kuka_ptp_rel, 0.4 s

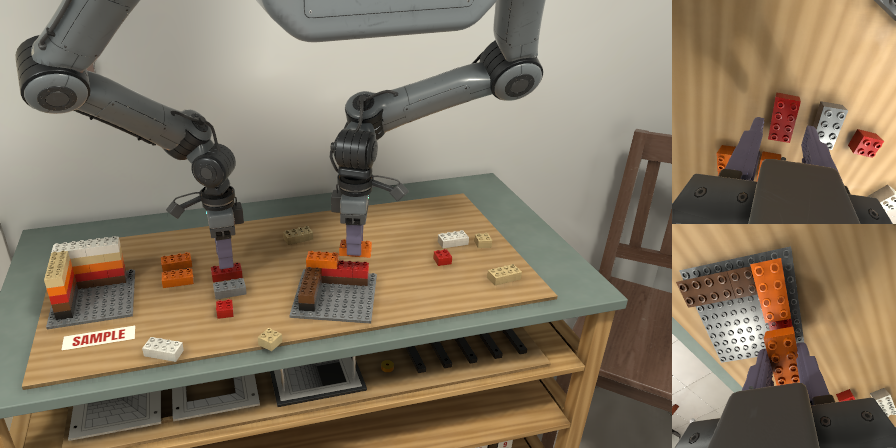R joints 24 21 -86 96 -63 -61 79, 177 -36 107, 0 0 -100, 92 -39 0, 31. L joints 29 42 -84 90 -45 -40 27, 280 219 63, 0 0 -100, -100 1 0, 47. Torso joints 698. Base. Camera -861 287 787, 83 -23 -50, -27 -96 -1

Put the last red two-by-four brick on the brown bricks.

R: PTP_REL {A1 0.59, A2 -0.93, A3 -2.65, A4 -3.84, A5 6.54, A6 1.77, A7 -4.68}
R: GRIP(0.0)
L: PTP_REL {A1 -0.73, A2 -2.68, A3 -1.20, A4 -5.86, A5 3.90, A6 1.84, A7 -3.96}
